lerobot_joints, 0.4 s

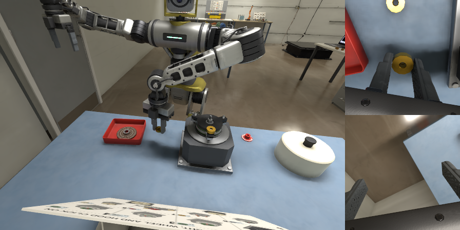R joints 131 80 -103 102 -76 115 -151, 351 -420 332, 0 0 -100, 7 100 0, 110. L joints 98 21 -116 97 95 -66 66, 429 64 80, 0 0 -100, 13 99 0, 29. Torso joints 396. Base. Camera 875 290 498, -77 -29 -57, -37 93 2
{"right_j1.pos": 130.9, "right_j2.pos": 79.6, "right_j3.pos": -102.9, "right_j4.pos": 102.1, "right_j5.pos": -76.2, "right_j6.pos": 115.3, "right_j7.pos": -151.0, "right_grip.pos": 100, "left_j1.pos": 98.4, "left_j2.pos": 21.0, "left_j3.pos": -116.0, "left_j4.pos": 97.0, "left_j5.pos": 95.5, "left_j6.pos": -66.2, "left_j7.pos": 65.8, "left_grip.pos": 26, "t1.pos": 395.6, "forward.pos": 0.0, "left.pos": 0.0, "turn_left.pos": 0.0}

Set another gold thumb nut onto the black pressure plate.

{"right_j1.pos": 131.0, "right_j2.pos": 79.5, "right_j3.pos": -102.8, "right_j4.pos": 102.1, "right_j5.pos": -76.2, "right_j6.pos": 115.3, "right_j7.pos": -150.9, "right_grip.pos": 100, "left_j1.pos": 106.7, "left_j2.pos": 25.2, "left_j3.pos": -112.6, "left_j4.pos": 101.5, "left_j5.pos": 102.3, "left_j6.pos": -72.2, "left_j7.pos": 76.2, "left_grip.pos": 18, "t1.pos": 395.3, "forward.pos": 0.1, "left.pos": -0.1, "turn_left.pos": 0.0}
